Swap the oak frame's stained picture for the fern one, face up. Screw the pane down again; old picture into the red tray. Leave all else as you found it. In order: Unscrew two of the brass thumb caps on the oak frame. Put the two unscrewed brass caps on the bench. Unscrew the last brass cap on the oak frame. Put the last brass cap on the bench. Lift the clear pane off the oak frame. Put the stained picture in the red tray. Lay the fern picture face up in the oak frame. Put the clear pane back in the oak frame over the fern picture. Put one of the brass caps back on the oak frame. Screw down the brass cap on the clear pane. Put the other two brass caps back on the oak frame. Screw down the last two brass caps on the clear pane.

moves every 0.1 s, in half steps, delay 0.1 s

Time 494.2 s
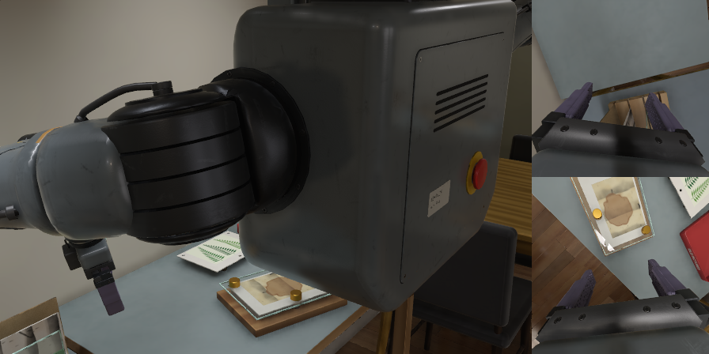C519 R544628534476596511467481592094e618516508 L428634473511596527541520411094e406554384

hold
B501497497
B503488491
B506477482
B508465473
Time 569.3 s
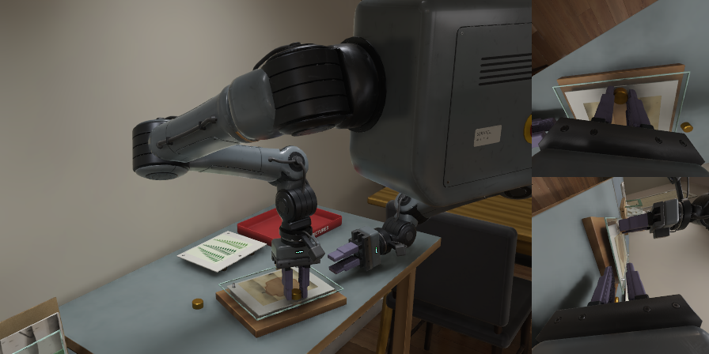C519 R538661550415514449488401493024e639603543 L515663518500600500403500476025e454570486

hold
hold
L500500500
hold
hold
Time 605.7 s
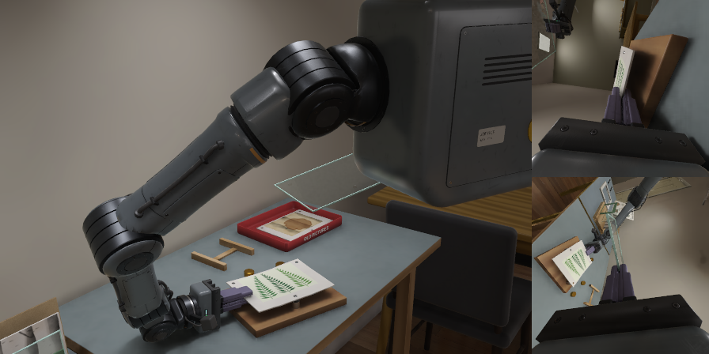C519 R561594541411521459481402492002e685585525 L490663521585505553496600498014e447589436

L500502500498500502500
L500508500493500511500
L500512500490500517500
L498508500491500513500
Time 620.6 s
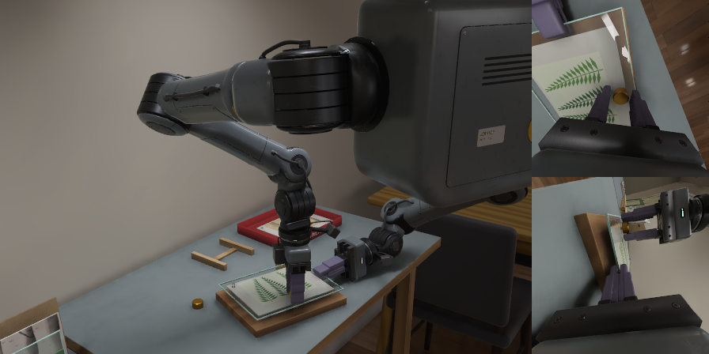C519 R528665544416513448489401493004e630605541 L514664518500600500525500403036e457552496

L502500502500390500500
L500500500500390500500
L500500500500392500500
L500500500500390500500e494522485
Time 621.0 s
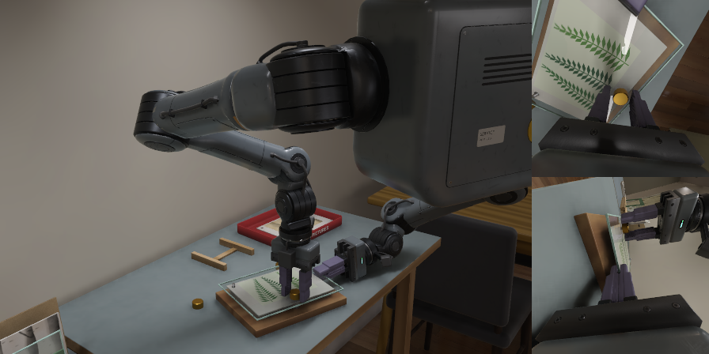C519 R528665544416513448489401493004e630605541 L515663518500600500588500453036e455559492

L500500500500390500500
L500498500500390500500
L500500500500392502500
L500500500500392502500
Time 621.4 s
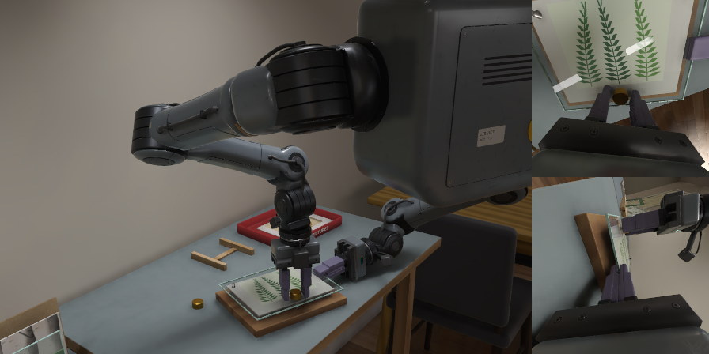C519 R528665544415513448489401493004e630605541 L514663518501600500594500535036e454564488

L502500500500390500500e499514492
L500500500500390500500e500496502
L500500502500390500500
L500500500500390500500e500494504
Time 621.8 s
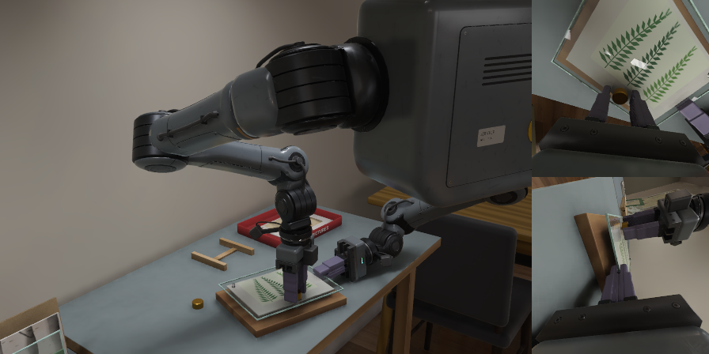C519 R529665544415513448489401493004e630605541 L515663518500600500537500593036e454567487

L500500498498392500500
L500498502500392500500e500498502
L502500498500390500500e500498502
L500498500500390500500e500500500
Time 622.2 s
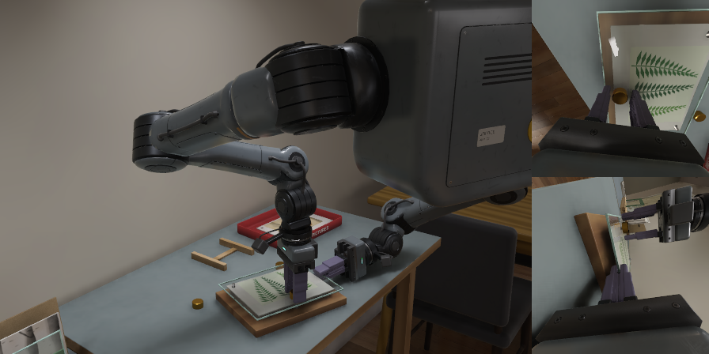C519 R528665544416513448489401493004e630605541 L515663518500600500456500590036e454567487

L500500500500390500500e500496502
L500500500500390500500
L500500500500392500500e500500500
L500502498500392500500e500496504
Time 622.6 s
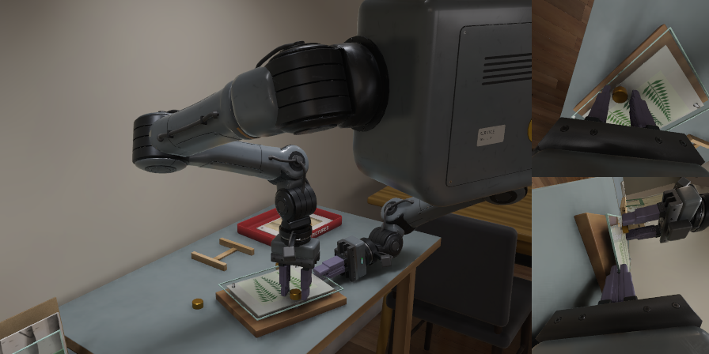C519 R528665544416513448489401493004e630605541 L515663518500600500404500528036e454567487

L500498502500398500500
L500500500498436498500
L500500500500478500500
hold
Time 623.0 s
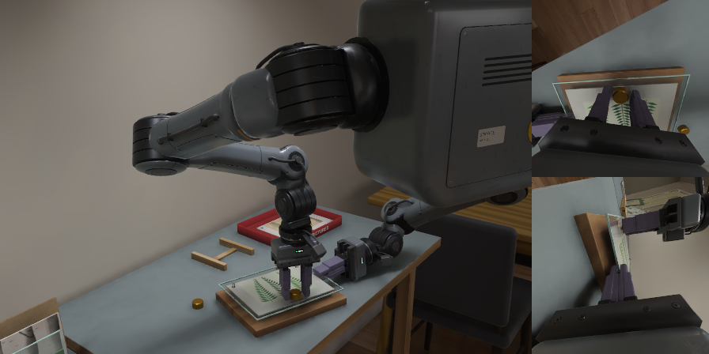C519 R529665544415513448489401493004e630605541 L515663518500600499405500469036e454568486

L500500500500500500464
hold
hold
hold
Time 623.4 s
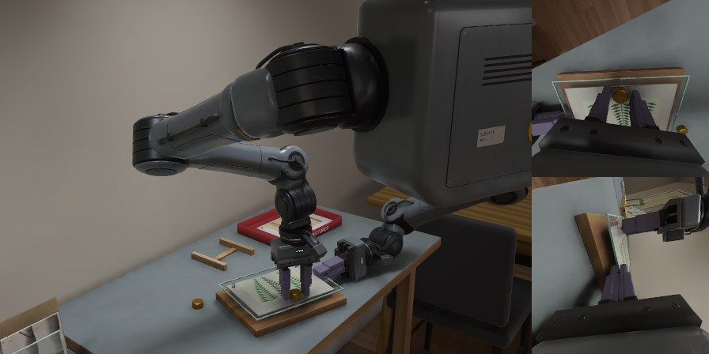C519 R529665544415513448489401493004e630605541 L515663518500600500405500469032e454568486

hold
hold
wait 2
L500500500500546500500e501486508
L500500500500592500500
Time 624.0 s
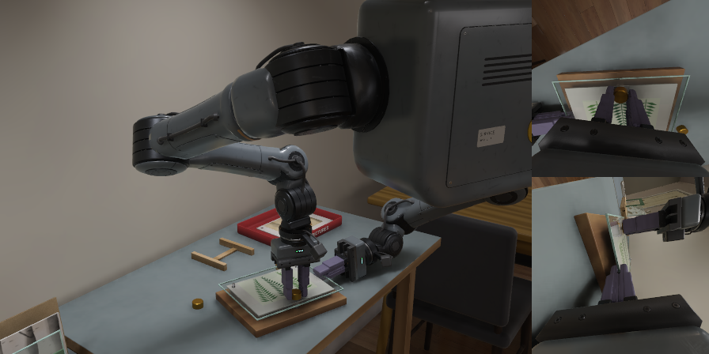C519 R529665544415513448489401493004e630605541 L515663518500600500404500473025e454568486

L500500498500608500500
L500500498500610500500e502476516
L500500498500608500500
L498500498500608500500e502472516
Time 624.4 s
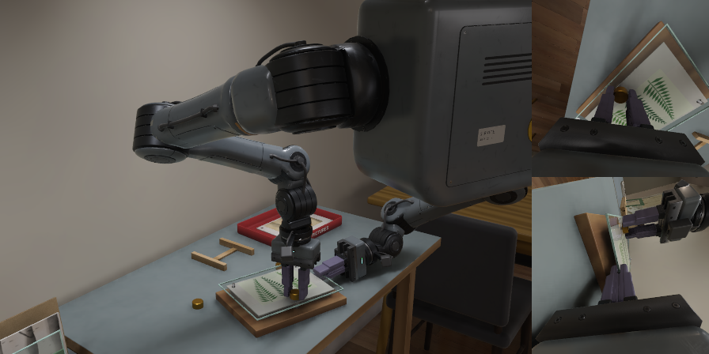C519 R529665544416513448489401493004e630605541 L515663518500600500415500552025e454563489

L498500500500608500500
L498500500500610500500
L498500500500608500500e506472517
L498500500500608500500
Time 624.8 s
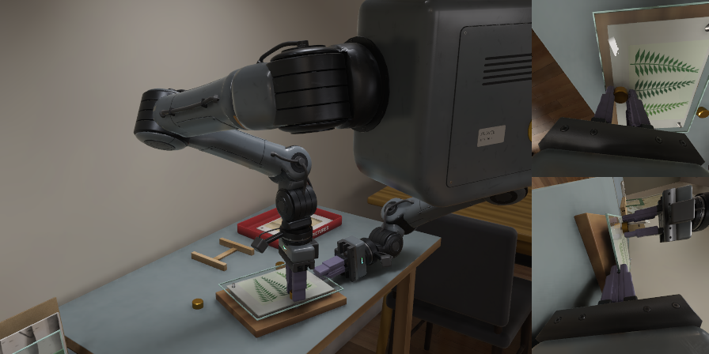C519 R529665544415513448489401493004e630605541 L515663518500600500481500598025e455558493

L498500500500608500500
L498500502500608500500e512468521
L498500502500608500500
L498500502500610500500
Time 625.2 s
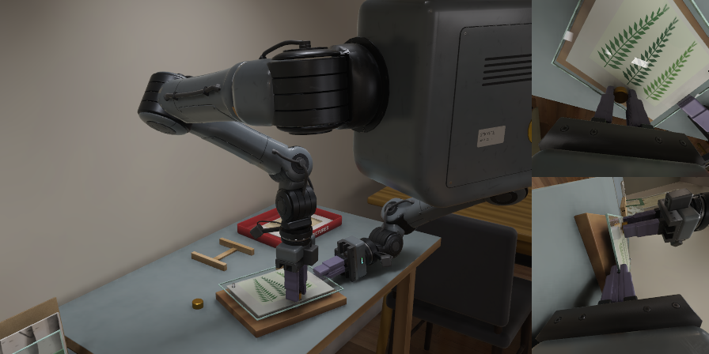C519 R529665544415513448489401493004e630605541 L515663517500600499559500581025e457552497

L498500502502610500500e509482511
L498502502502608500500e505490506
L498502504502608500500e498502498
L498502504502608500500e500500500
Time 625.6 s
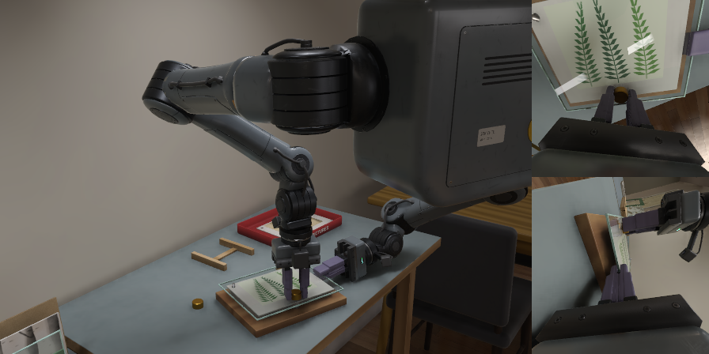C519 R529665544415513448489401493004e630605541 L515663517500600499599500511025e459547500

L500502504502608498500e498504496
L500502504500608498500
L500502504500608500500e500504500
L500502504502608498500
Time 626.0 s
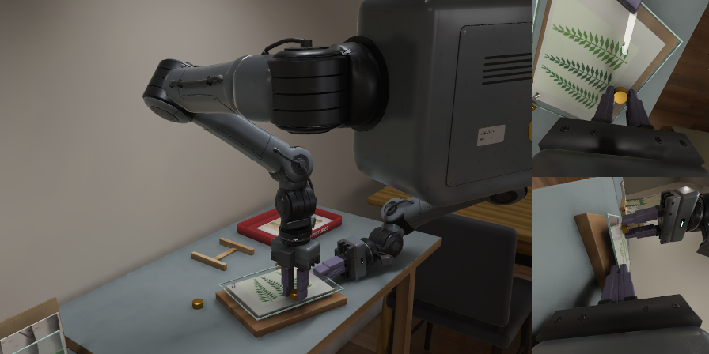C519 R529665544415513448489401493004e630605541 L514663517500600499575500434025e460547500

L502502504502608498500e498506496
L502502502500610500500e500504500
L502502502500608500500e500504500
L502502502500608498500
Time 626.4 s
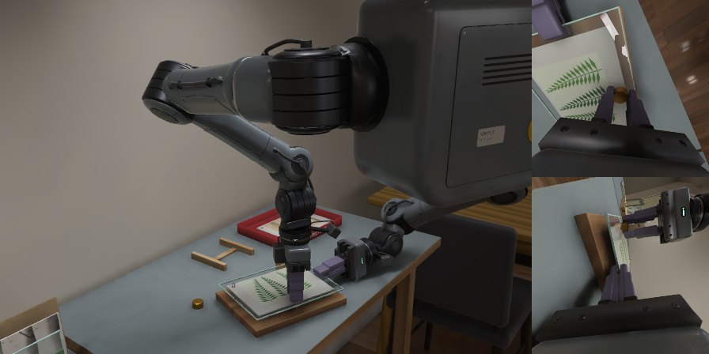C519 R529665544415513448489401493004e630605541 L514663518500600499502499400025e459547500

L502502502500608498500
L502502500500602498511
L502502500500564500500
hold
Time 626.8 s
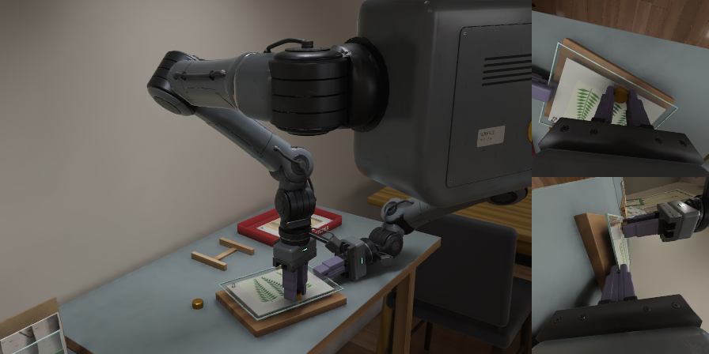C519 R529665544415513448489401493004e630605541 L514663518500600499432500426025e462544502

hold
hold
hold
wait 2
L500500500500454500500
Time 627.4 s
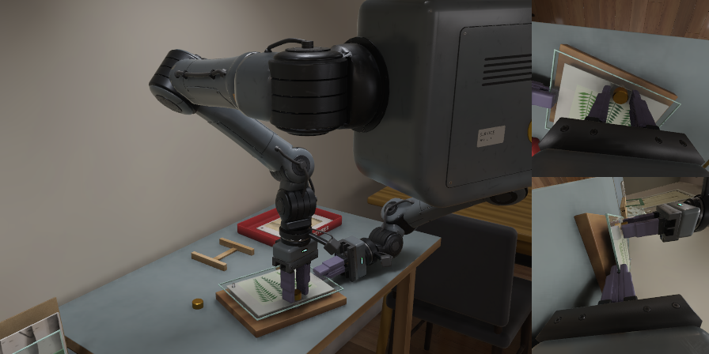C519 R529665544416513448489401493004e630605541 L515663518500600499430499429036e462543503

L500500500500408500500
L500500500500392500500
L500500500500392500500
L500500500500390500500
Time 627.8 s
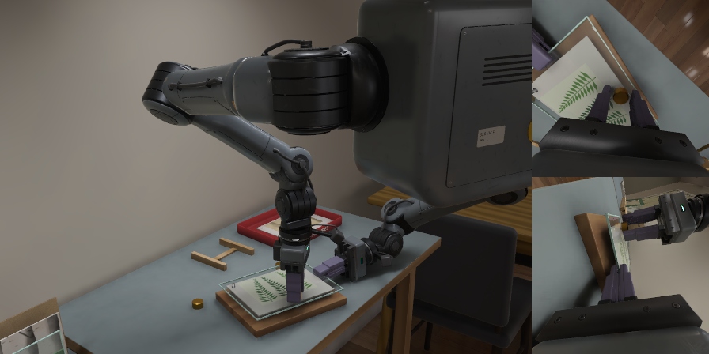C519 R529665544416513448489401493004e630605541 L515663518500600499488499401036e459548499

L500500500500390502500
L500500500500390502500
L500500500500390500500
L498500500500392500500e492524483
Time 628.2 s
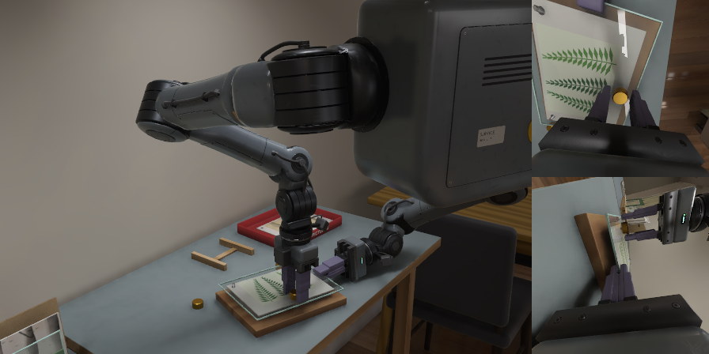C519 R529665544416513448489401493004e630605541 L515663518500600500566500425036e456555495

L500502500500392500500
L500502500500390500500
L500500500500390500500
L500500500500392502500
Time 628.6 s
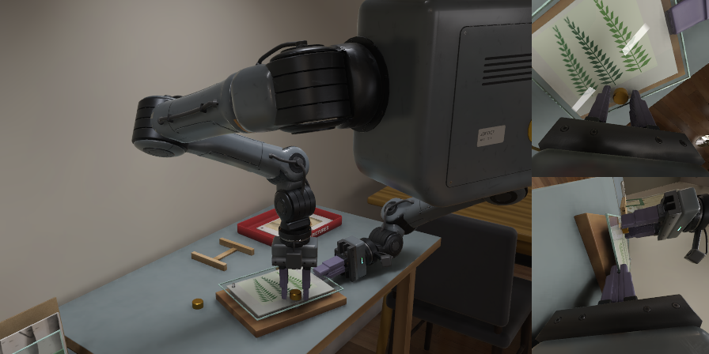C519 R529665544416513448489401493004e630605541 L514663518501600500600499498036e454561491

L500500500500392502500e501520490
L500500500500390500500
L500500500500390500500
L502502500498392500500e500504500
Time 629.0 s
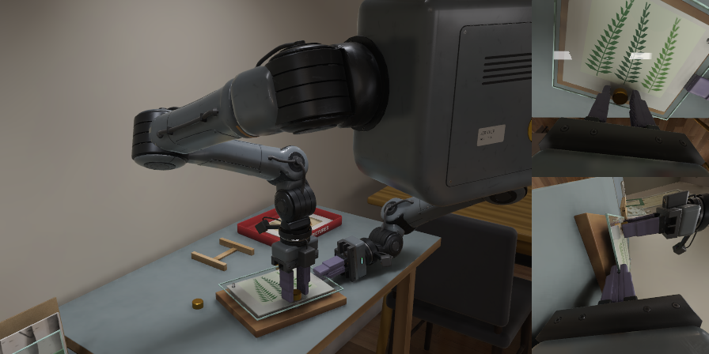C519 R529665544416513448489401493004e630605541 L514663518500600500568500573036e454566487

L500500500500392500500e500496504
L500498502500390500500e500502498
L502500498498390500500e500498502
L500500500500390500500
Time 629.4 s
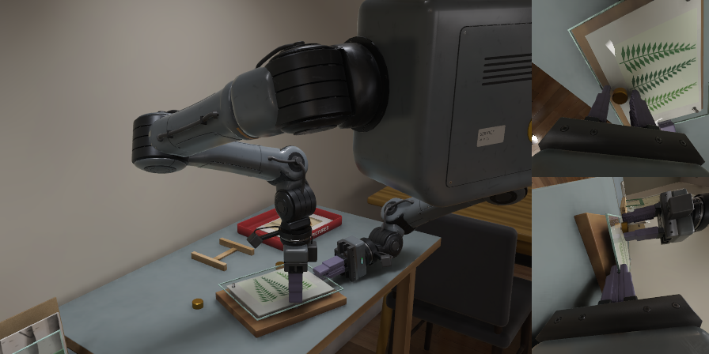C519 R529665544416513448489401493004e630605541 L515663518500600500492500600036e454567487

L500500500500390500500e500498502
L500502498500390500500e500494504
L500500504500392500500e502496504
L500500498498392500500e502500502
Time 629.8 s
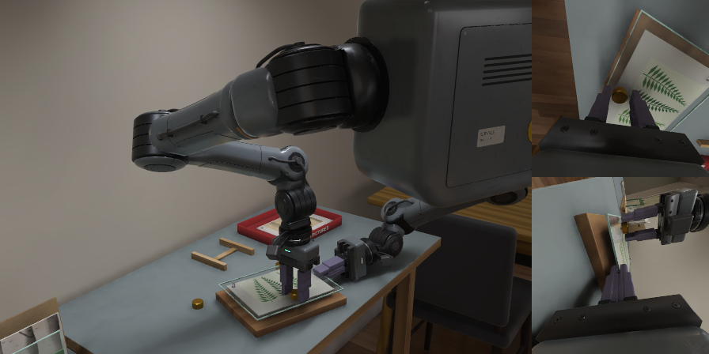C519 R529665544416513448489401493004e630605541 L515663518500600500420500561036e454567487

L500500500498390500500
L500500500500390500500
L500500500500398500500e501518488
L500500500500438500500
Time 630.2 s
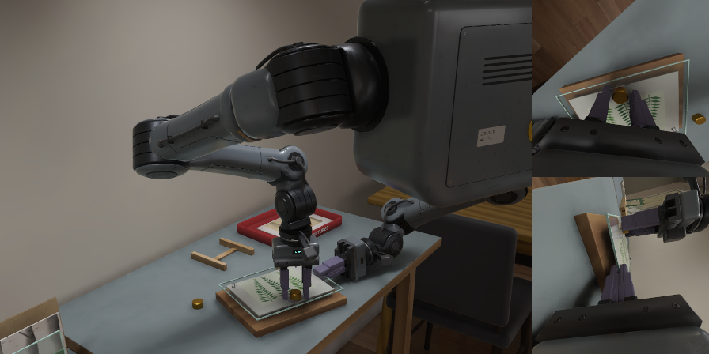C519 R529665544416513448489401493004e630605541 L515663518500600500402500483036e454569485

L500500500500478500500
hold
L500500500500500500464
hold
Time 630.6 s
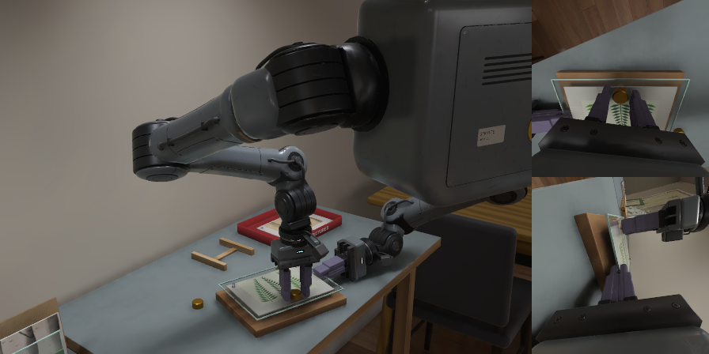C519 R529665544416513448489401493004e630605541 L515663518500600500407500464036e454570485

hold
hold
hold
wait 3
L500500500500548500500
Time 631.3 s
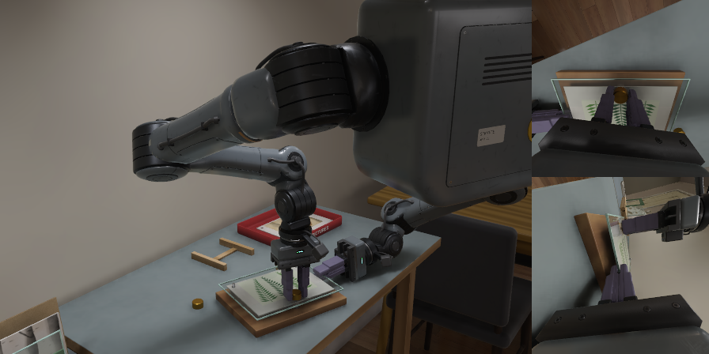C519 R529665544416513448489401493004e630605541 L515663518500600500407500464025e454570485

L500500500500594500500
L500500500500608500500e500476516
L500500500500608500500
L500500500500608500500
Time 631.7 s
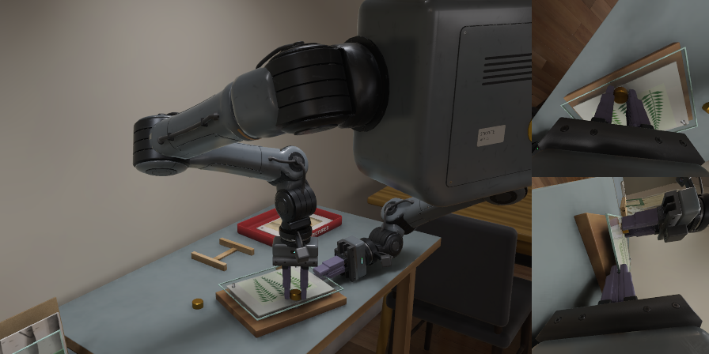C519 R529665544416513448489401493004e630605541 L515663518500600499402500519025e454567487

L498500500500610500500e502474516
L498500500500610500500
L498500500500608500500e502472516
L498500500500608500500
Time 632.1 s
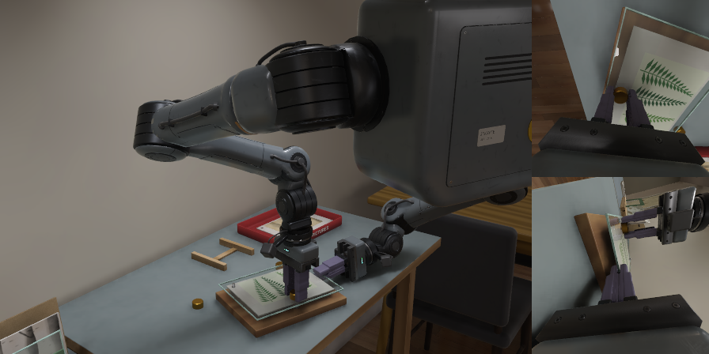C519 R529665544415513448489401493004e630605541 L515663518500600500449500586025e455562490

L498500500500608500500
L498500500500608500500e506472517
L498500502500610500500
L498500502500610500500e508468519
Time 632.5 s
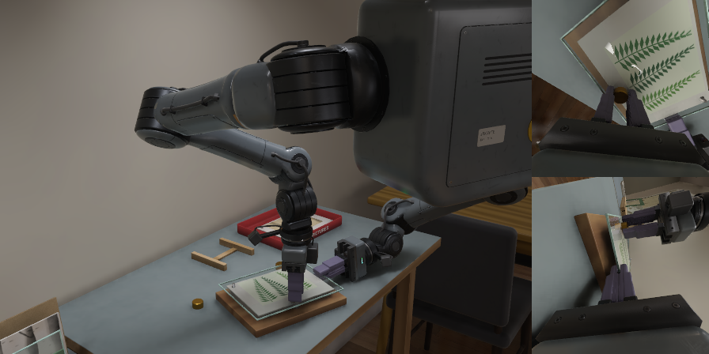C519 R529665544415513448489401493004e630605541 L515663518500600500528500596025e456557494

L498500502500608500500
L498500502500608500500
L498500502502610500500e514470518
L498500502502610500500e507484509
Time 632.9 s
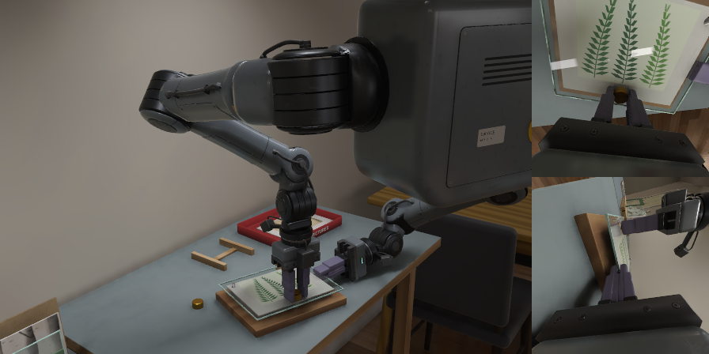C519 R529665544415513448489401493004e630605541 L515663517500600499590500544025e458550498

L498500502500608498500
L500500504500608498500e498500498
L500500504502610500500e498506496
L500500504502610498500e495506494
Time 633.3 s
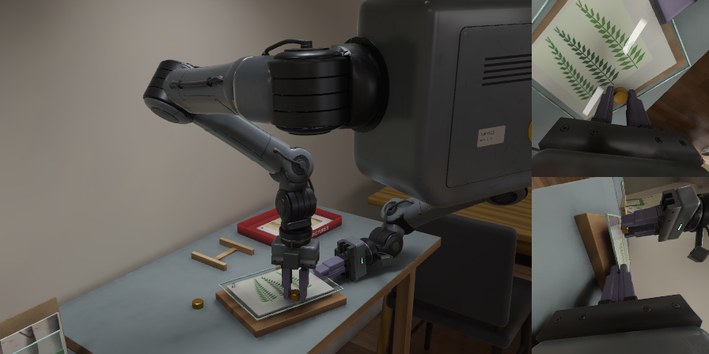C519 R529665544415513448489401493004e630605541 L515664517500600499593500463025e460548500

L500500502500608498500e500498500
L500500502500608500500e502500502
L502500502500608498500e502498502
L502500502500610498500e500500500
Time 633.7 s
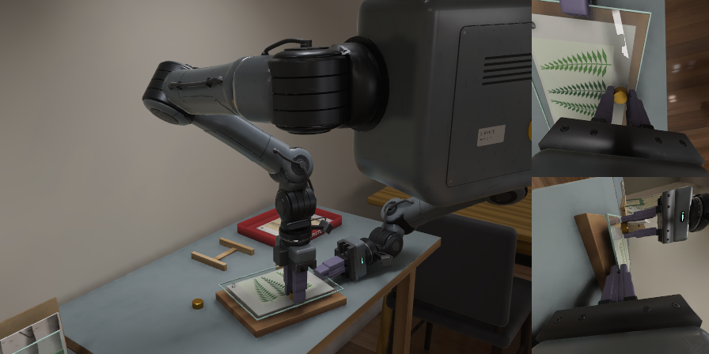C519 R529665544415513448489401493004e630605541 L514664518500600500535500406025e459548500

L502500502500610498500
L502500502500608498500
L502500500500602500511
L502500500500564500500
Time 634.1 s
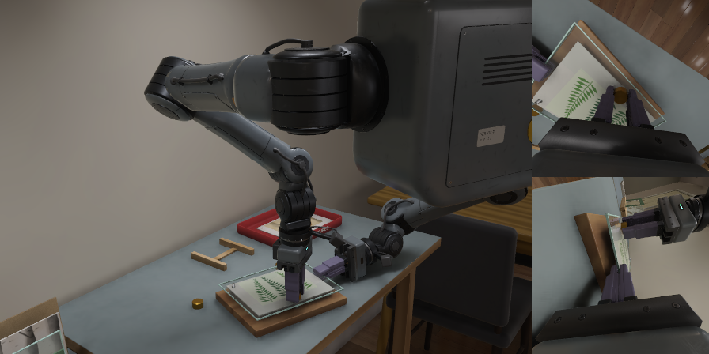C519 R529665544416513448489401493004e630605541 L514664518500600499454500411025e461545501

hold
hold
hold
L500500500500500500500
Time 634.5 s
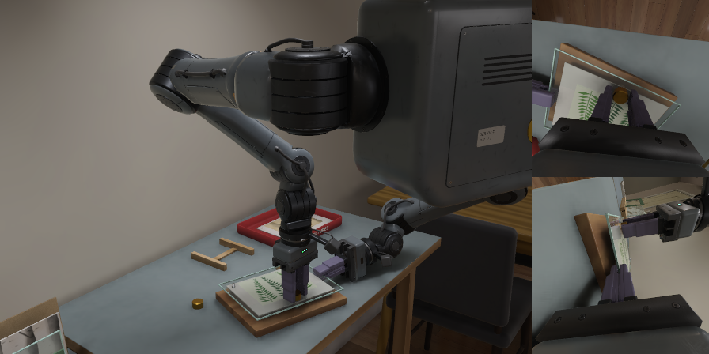C519 R528665544416513448489401493004e630605541 L515664518500600500431500427036e463543503

hold
hold
L500502500500454500500
L500502500500408500500
L500500498500392500500
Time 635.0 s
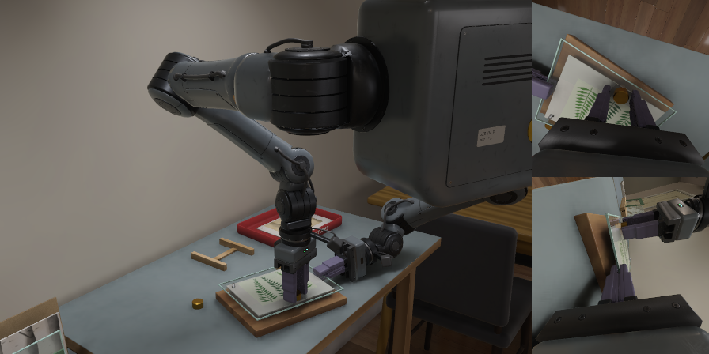C519 R529665544416513448489401493004e630605541 L515664518500600499451500413036e462544502

L498500500500390500500
L500500500500390500500
L500500500500390502500
L500500500500392502500
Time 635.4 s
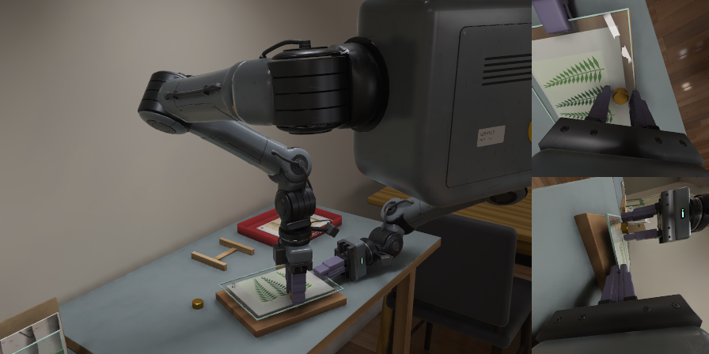C519 R529665544416513448489401493004e630605541 L515664518500600500531500405036e457551497

L500500500500392500500e492524485
L500502500500390500500
L500500500500390500500
L500500500500392500500
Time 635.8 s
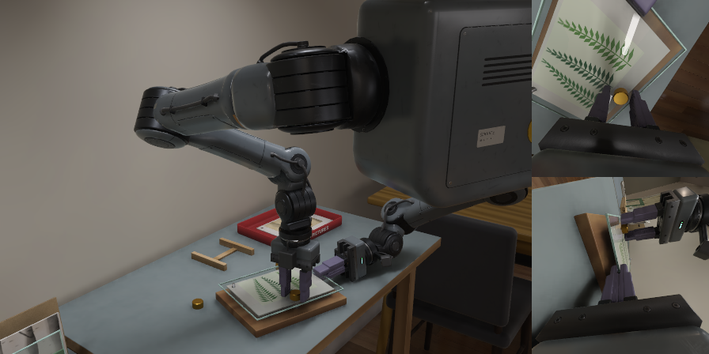C519 R529665544416513448489401493004e630605541 L515664518500600500591500460036e456557493

L500500500500392500500
L500500500500390500500
L500500500500390500500e499518488
L500502500500392500500
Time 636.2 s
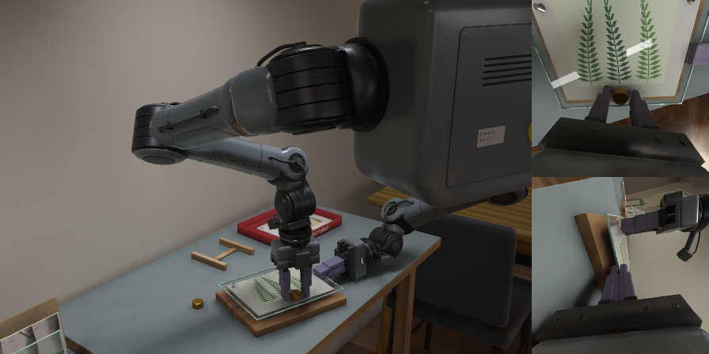C519 R529665544415513448489401493004e630605541 L515664518501600500591500541036e454564489

L500500502500392500500
L500500498498390500500e502510496
L500500500498390500500e502500504
L500500502500392502500e502502502
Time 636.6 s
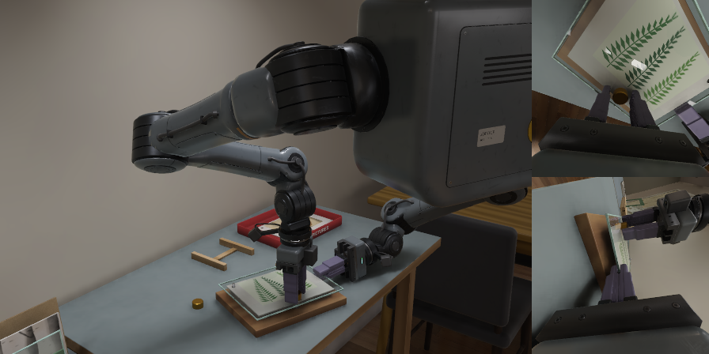C519 R529665544416513448489401493004e630605541 L515664518500600500531500595036e454567487

L502500498500390500500e502498502
L502500500500390500500
L498500500498392500500e500502500
L500502498500390500500e500498502
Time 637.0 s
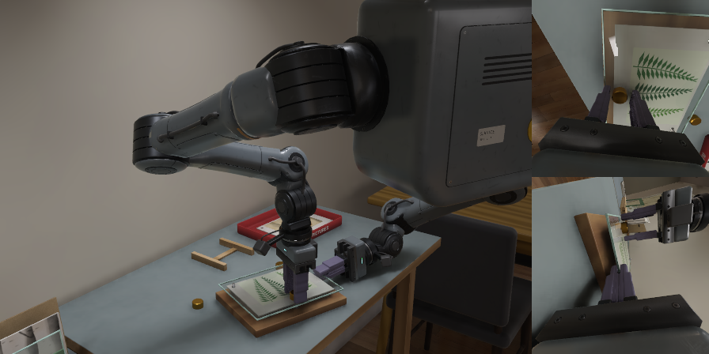C519 R528665544416513448489401493004e630605541 L515664518500600500451500587036e454568487

L500500502500390500500e500500500
L500500500500390500500e500498502
L500500500500390500500
L500500500500390500500e501516490
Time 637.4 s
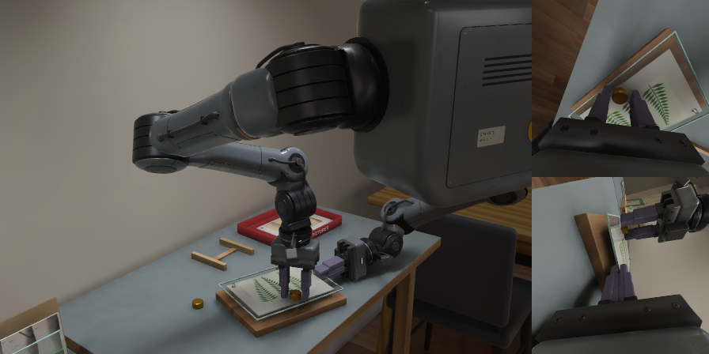C519 R528665544416513448489401493004e630605541 L515664518500600500402500522036e454567487

L500500498500398500500
L500500500500438500500
hold
L500500500500498500500
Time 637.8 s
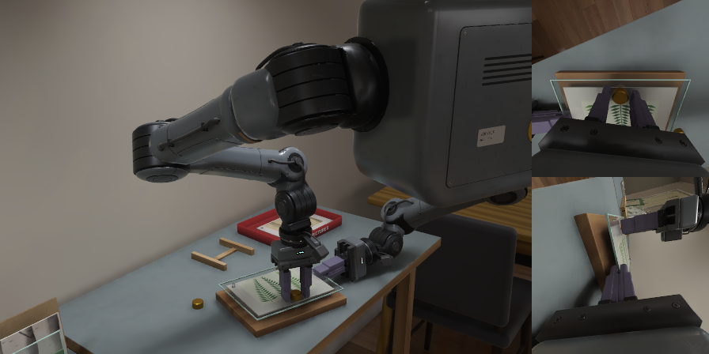C519 R529665544415513448489401493004e630605541 L515664518500600500407500463036e454571485

L500500500500500500464
hold
hold
hold
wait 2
